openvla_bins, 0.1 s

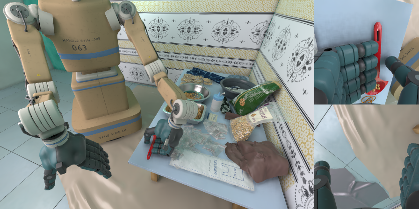R -282 247 511, 2 81 58, 92 -25 31, 156, tips 0 -96 181, 43 93 184, 14 93 184, -14 93 184, -43 93 184. L 3 198 690, -37 68 64, -89 -45 -4, 18, tips 0 54 182, 43 10 166, 14 10 166, -14 10 166, -43 10 166. Camera 575, -1 -81 -59

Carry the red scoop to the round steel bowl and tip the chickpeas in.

128 128 128 128 128 128 255 128 128 128 128 128 128 128 128 128 128 128 128 128 128 128 128 128 128 128 128 128 37 128 128 128 128 128 128 128 128 128 128 128 128 128 128 128
